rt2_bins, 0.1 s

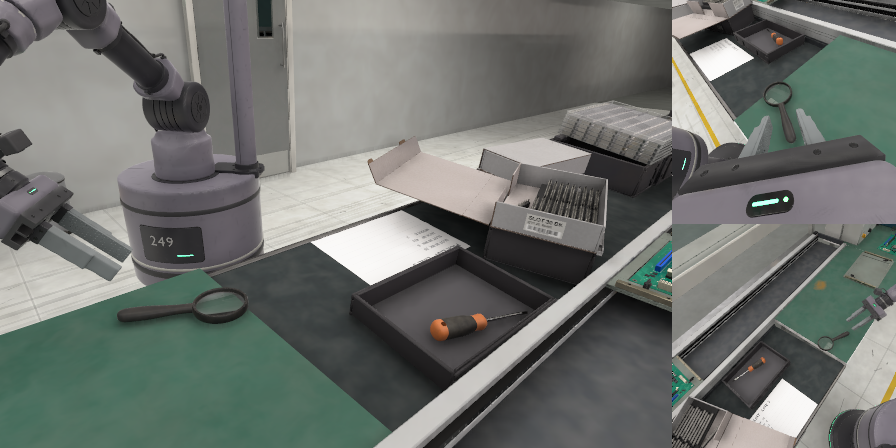R 527 97 143, -15 73 -67, 98 21 0, 43. Camera 1045 439 436, -92 -6 -40, -7 100 1

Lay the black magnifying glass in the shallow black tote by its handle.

0 128 128 121 128 128 128 155
